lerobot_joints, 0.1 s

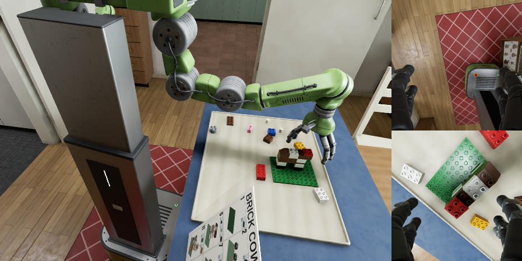R joints 88 7 66 40 121 145 -23, 94 -691 984, -2 -2 -100, 56 83 -3, 122, tips 18 -68 147, 18 70 147, -18 70 147, -18 -70 147. L joints 21 -10 88 34 121 146 -170, 490 357 997, 0 0 -100, 0 -100 0, 126, tips 18 74 147, 18 -74 147, -18 -74 147, -18 74 147. Torso joints 742. Base. Camera -614 -493 1580, 72 23 -65, 32 -95 1
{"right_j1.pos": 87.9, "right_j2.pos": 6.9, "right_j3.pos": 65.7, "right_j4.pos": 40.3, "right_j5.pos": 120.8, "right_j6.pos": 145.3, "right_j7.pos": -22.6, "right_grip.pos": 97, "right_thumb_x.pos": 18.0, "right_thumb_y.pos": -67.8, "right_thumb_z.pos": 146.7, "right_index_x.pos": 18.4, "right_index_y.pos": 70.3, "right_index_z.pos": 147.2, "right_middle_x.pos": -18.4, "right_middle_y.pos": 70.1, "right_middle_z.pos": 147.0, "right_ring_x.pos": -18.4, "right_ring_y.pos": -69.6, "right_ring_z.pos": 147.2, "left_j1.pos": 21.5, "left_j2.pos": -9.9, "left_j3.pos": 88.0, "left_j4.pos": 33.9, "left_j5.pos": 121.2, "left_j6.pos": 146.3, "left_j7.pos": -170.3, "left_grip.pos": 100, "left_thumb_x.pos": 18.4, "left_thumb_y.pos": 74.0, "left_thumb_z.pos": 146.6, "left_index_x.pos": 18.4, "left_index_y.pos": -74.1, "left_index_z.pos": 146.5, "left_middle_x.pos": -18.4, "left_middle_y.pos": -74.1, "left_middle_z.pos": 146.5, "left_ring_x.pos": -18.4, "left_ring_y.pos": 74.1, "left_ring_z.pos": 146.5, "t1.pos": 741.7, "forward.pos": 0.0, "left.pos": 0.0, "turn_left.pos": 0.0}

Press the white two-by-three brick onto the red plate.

{"right_j1.pos": 89.8, "right_j2.pos": 5.1, "right_j3.pos": 69.9, "right_j4.pos": 38.5, "right_j5.pos": 120.2, "right_j6.pos": 146.6, "right_j7.pos": -29.6, "right_grip.pos": 82, "right_thumb_x.pos": 18.0, "right_thumb_y.pos": -58.1, "right_thumb_z.pos": 146.6, "right_index_x.pos": 18.4, "right_index_y.pos": 59.7, "right_index_z.pos": 146.6, "right_middle_x.pos": -18.4, "right_middle_y.pos": 59.1, "right_middle_z.pos": 146.5, "right_ring_x.pos": -18.4, "right_ring_y.pos": -58.6, "right_ring_z.pos": 146.6, "left_j1.pos": 21.5, "left_j2.pos": -10.0, "left_j3.pos": 88.0, "left_j4.pos": 33.9, "left_j5.pos": 121.2, "left_j6.pos": 146.3, "left_j7.pos": -170.3, "left_grip.pos": 100, "left_thumb_x.pos": 18.4, "left_thumb_y.pos": 74.0, "left_thumb_z.pos": 146.6, "left_index_x.pos": 18.4, "left_index_y.pos": -74.1, "left_index_z.pos": 146.5, "left_middle_x.pos": -18.4, "left_middle_y.pos": -74.1, "left_middle_z.pos": 146.5, "left_ring_x.pos": -18.4, "left_ring_y.pos": 74.1, "left_ring_z.pos": 146.5, "t1.pos": 741.7, "forward.pos": 0.2, "left.pos": 0.0, "turn_left.pos": 0.0}
